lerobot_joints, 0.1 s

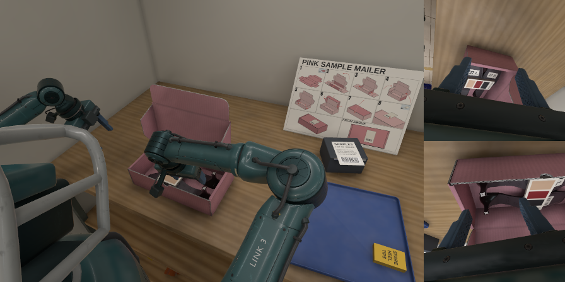R joints 119 12 -100 107 92 -79 84, 425 23 133, 41 2 -91, -16 99 -5, 74. L joints 121 78 -95 110 104 -90 -45, 425 348 185, 31 -18 -93, 94 20 27, 70. Torso joints 300. Base. Camera 22 -297 695, 66 38 -64, 45 -89 -6
{"right_j1.pos": 119.1, "right_j2.pos": 12.5, "right_j3.pos": -100.4, "right_j4.pos": 107.2, "right_j5.pos": 92.0, "right_j6.pos": -78.6, "right_j7.pos": 84.3, "right_grip.pos": 67, "left_j1.pos": 120.5, "left_j2.pos": 78.3, "left_j3.pos": -94.7, "left_j4.pos": 110.4, "left_j5.pos": 103.7, "left_j6.pos": -90.4, "left_j7.pos": -45.2, "left_grip.pos": 64, "t1.pos": 300.3, "forward.pos": 0.0, "left.pos": 0.0, "turn_left.pos": 0.0}

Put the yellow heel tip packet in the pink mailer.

{"right_j1.pos": 119.0, "right_j2.pos": 21.8, "right_j3.pos": -100.3, "right_j4.pos": 112.0, "right_j5.pos": 94.6, "right_j6.pos": -78.2, "right_j7.pos": 63.3, "right_grip.pos": 67, "left_j1.pos": 120.6, "left_j2.pos": 78.2, "left_j3.pos": -94.7, "left_j4.pos": 110.4, "left_j5.pos": 103.7, "left_j6.pos": -90.5, "left_j7.pos": -45.1, "left_grip.pos": 64, "t1.pos": 300.0, "forward.pos": 0.0, "left.pos": 0.0, "turn_left.pos": 0.0}
